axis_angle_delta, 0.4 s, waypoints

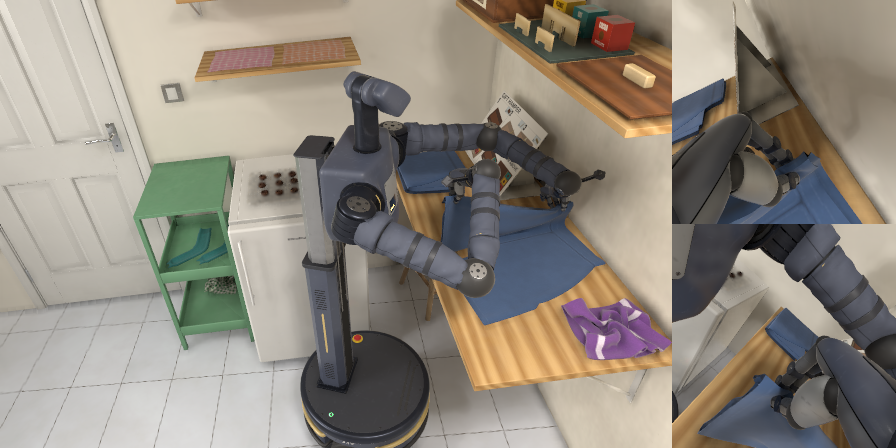R 294 109 229, -11 18 -98, -49 85 21, 0, tips 14 36 124, 22 48 125, 4 48 126, -12 47 122, -27 88 109. L 631 308 112, 23 20 -95, 38 -92 -10, 2, tips 16 -34 124, 22 -50 126, 6 -51 126, -12 -47 121, -28 -88 109. Base. Camera 387 -1218 1103, -28 76 -59, 95 30 -7

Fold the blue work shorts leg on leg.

right position: -0.1 0.2 0.1; rotation: 0.00 0.00 1.00 0.6; thumb: 0.6 3.6 -1.9; index: -0.3 -2.1 -1.1; middle: 0.1 -1.2 -0.7; ring: 0.0 0.0 0.0; little: 0.0 0.0 0.0
left position: -0.2 0.6 0.0; rotation: 0.01 -0.03 1.00 0.4; gripper: 0.0; thumb: 0.3 -3.7 -1.9; index: -0.4 2.3 -1.2; middle: -0.1 1.2 -0.6; ring: 0.0 -0.1 0.0; little: 0.0 0.0 0.0
